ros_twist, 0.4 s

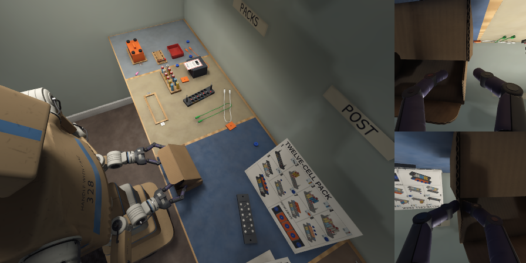R 395 -102 947, 97 16 -20, -16 99 3, 0, tips 0 -8 145, 0 6 146. L 375 91 949, 96 -17 -22, 17 99 -4, 41, tips 0 29 146, 0 -28 146. Base. Camera 319 -335 1869, 24 44 -86, 90 -44 3

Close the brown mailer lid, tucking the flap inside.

right_twist: {linear: {x: -0.001, y: 0.000, z: 0.001}, angular: {x: 0.00, y: 0.00, z: 0.00}}
right_gripper: {position: 0.000}
right_thumb: {thumb_x: 0.000, thumb_y: 0.000, thumb_z: 0.000}
right_index: {index_x: 0.000, index_y: 0.000, index_z: 0.000}
left_twist: {linear: {x: -0.068, y: 0.045, z: 0.024}, angular: {x: 0.04, y: 0.17, z: -0.31}}
left_gripper: {position: 0.041}
left_thumb: {thumb_x: 0.000, thumb_y: 0.000, thumb_z: 0.000}
left_index: {index_x: 0.000, index_y: 0.000, index_z: 0.000}
cmd_vel: {linear: {x: 0.000, y: 0.000}, angular: {z: 0.000}}
